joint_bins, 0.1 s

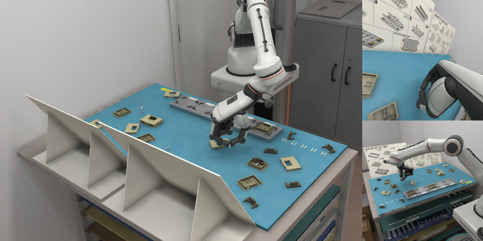R joints -42 43 71 -64 85 82, 660 354 52, 1 1 -100, 64 -77 0, 0, tips 25 54 155, 26 76 157, 9 61 95, -14 58 85, -30 57 76. Torso joints 427. Base. Camera 1700 1137 904, -63 -60 -50, -66 75 -7

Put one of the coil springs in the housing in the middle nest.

128 118 144 129 133 140 0 128 128 128 128 128 128 128 128 127 128 128 128 128 128 128 128 128 128 128
